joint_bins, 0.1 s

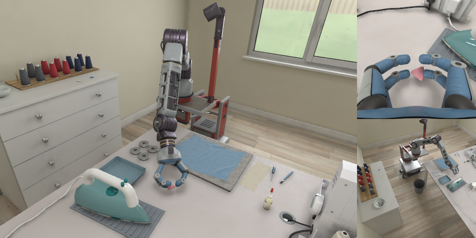R joints -27 53 92 -46 -20 122, 986 411 806, 55 55 -63, 71 -71 0, 15, tips 18 -18 129, 18 12 128, -18 21 131, -18 -22 131. Torso joints 347. Base. Camera 1523 756 1437, -75 -47 -47, -55 83 5

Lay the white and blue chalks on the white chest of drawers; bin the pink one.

127 123 134 140 127 120 30 128 128 128 128 128 128 128 128 128 128 128 128 128 128 128 128
